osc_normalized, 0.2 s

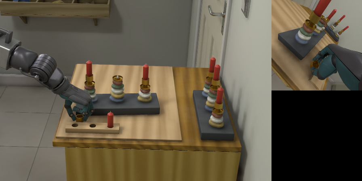R 624 -147 838, -1 0 -100, 100 9 -1, 19, tips 15 29 122, 24 63 123, 6 63 123, -8 29 71, -16 30 62. Base. Camera 639 -1483 1667, 12 87 -48, 99 -12 3

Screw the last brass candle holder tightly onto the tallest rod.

[0.005, 0.000, 0.057, -0.001, -0.002, 0.024, 0.90, 0.000, 0.000, 0.000, 0.000, 0.000, 0.000, 0.000, 0.000, 0.000, 0.001, -0.005, -0.014, 0.002, -0.003, -0.009, 0.000, 0.000, 0.000]
